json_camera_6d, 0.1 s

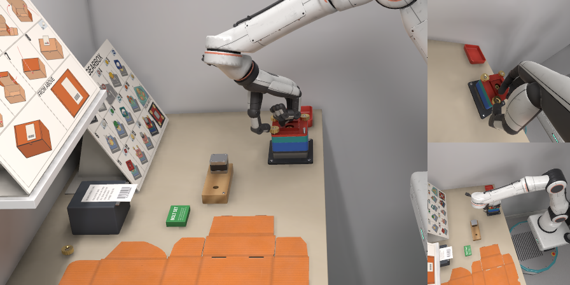R 158 -33 1815, 13 88 45, 85 -33 41, 14, tips 24 41 155, 25 92 157, 8 61 105, -14 56 93, -31 56 84. Base. Camera 1677, -9 -89 -44
{"arm": {"position": [0.158, -0.033, 1.815], "rotation": [-0.514, -0.331, 0.791, 0.849, -0.332, 0.412], "gripper": 0.014, "thumb": [0.024, 0.041, 0.155], "index": [0.025, 0.092, 0.157], "middle": [0.008, 0.061, 0.105], "ring": [-0.014, 0.056, 0.093], "little": [-0.031, 0.056, 0.084]}, "base": [0.000, 0.000, 0.000]}

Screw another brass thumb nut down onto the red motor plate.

{"arm": {"position": [0.158, -0.034, 1.815], "rotation": [-0.859, -0.156, 0.487, 0.499, -0.465, 0.731], "gripper": 0.014, "thumb": [0.024, 0.042, 0.155], "index": [0.025, 0.091, 0.156], "middle": [0.008, 0.062, 0.106], "ring": [-0.015, 0.057, 0.094], "little": [-0.030, 0.056, 0.084]}, "base": [0.000, 0.000, 0.000]}
